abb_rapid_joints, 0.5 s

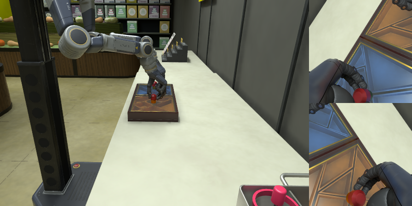R joints 33 32 -80 70 26 -56 17, 476 -87 82, -24 -10 -97, 89 38 -26, 24, tips 14 27 124, 24 67 126, 6 65 124, -10 42 56, -22 42 51. L joints -22 14 21 72 3 -65 -24, 473 139 82, -24 11 -96, -88 39 26, 23, tips 15 -28 124, 23 -64 125, 6 -67 125, -10 -42 56, -22 -42 51. Torso joints 794. Base. Camera 502 -1108 445, -2 93 -36, 100 3 1
T_ROB_R: MoveAbsJ [33.3,32.2,-80.5,69.6,26.0,-56.4,17.3], vmax, fine, tool0;
T_ROB_R: g_MoveTo 23.7;
T_ROB_R: Set_thumb [14.4,27.2,124.0];
T_ROB_R: Set_index [24.1,67.0,125.8];
T_ROB_R: Set_middle [6.2,64.8,124.1];
T_ROB_R: Set_ring [-10.1,42.4,55.8];
T_ROB_R: Set_little [-22.0,42.1,50.7];
T_ROB_L: MoveAbsJ [-22.4,13.7,21.1,72.2,3.2,-64.7,-23.7], vmax, fine, tool0;
T_ROB_L: g_MoveTo 22.8;
T_ROB_L: Set_thumb [15.4,-27.8,124.1];
T_ROB_L: Set_index [23.3,-64.3,124.6];
T_ROB_L: Set_middle [6.2,-66.9,124.7];
T_ROB_L: Set_ring [-9.9,-42.3,56.3];
T_ROB_L: Set_little [-21.8,-41.7,51.0];
Set_torso [794.1];
Set_base [0.0,0.0,0.0];

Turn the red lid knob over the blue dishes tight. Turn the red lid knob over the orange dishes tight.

T_ROB_R: MoveAbsJ [15.3,26.8,-62.8,66.5,1.3,-78.1,85.9], vmax, fine, tool0;
T_ROB_R: g_MoveTo 9.3;
T_ROB_R: Set_thumb [18.1,46.6,118.1];
T_ROB_R: Set_index [22.1,55.5,122.7];
T_ROB_R: Set_middle [6.2,60.1,122.4];
T_ROB_R: Set_ring [-10.6,41.9,56.1];
T_ROB_R: Set_little [-21.4,41.4,51.2];
T_ROB_L: MoveAbsJ [-10.1,24.1,13.5,58.5,16.6,-82.2,-92.1], vmax, fine, tool0;
T_ROB_L: g_MoveTo 8.0;
T_ROB_L: Set_thumb [16.2,-46.5,118.8];
T_ROB_L: Set_index [22.4,-57.8,122.8];
T_ROB_L: Set_middle [6.0,-58.1,121.9];
T_ROB_L: Set_ring [-10.2,-41.7,56.6];
T_ROB_L: Set_little [-21.4,-41.7,50.9];
Set_base [-0.1,0.0,0.0];
